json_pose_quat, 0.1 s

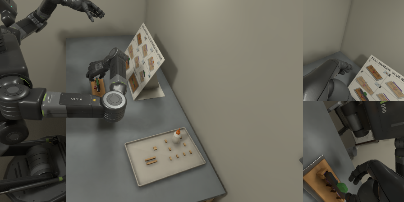R 421 9 96, 11 49 -86, -98 21 -1, 26, tips 15 26 125, 24 67 126, 7 67 125, -10 40 66, -21 39 60. L 542 229 330, 46 -65 -61, -78 -63 7, 96, tips 15 12 123, 21 -106 124, 4 -106 125, -13 -107 122, -28 -104 102. Base. Camera 151 -847 818, 44 55 -71, 84 -54 9
{"right": {"position": [0.421, 0.009, 0.096], "rotation": [0.205, -0.606, 0.751, 0.162], "gripper": 0.026, "thumb": [0.015, 0.026, 0.125], "index": [0.024, 0.067, 0.126], "middle": [0.007, 0.067, 0.125], "ring": [-0.010, 0.040, 0.066], "little": [-0.021, 0.039, 0.060]}, "left": {"position": [0.542, 0.229, 0.330], "rotation": [0.220, 0.816, -0.371, 0.385], "gripper": 0.096, "thumb": [0.015, 0.012, 0.123], "index": [0.021, -0.106, 0.124], "middle": [0.004, -0.106, 0.125], "ring": [-0.013, -0.107, 0.122], "little": [-0.028, -0.104, 0.102]}, "base": [0.000, 0.000, 0.000]}

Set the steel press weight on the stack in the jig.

{"right": {"position": [0.421, 0.009, 0.102], "index": [0.024, 0.067, 0.125]}, "left": {"position": [0.541, 0.229, 0.330], "rotation": [0.219, 0.816, -0.372, 0.385]}}
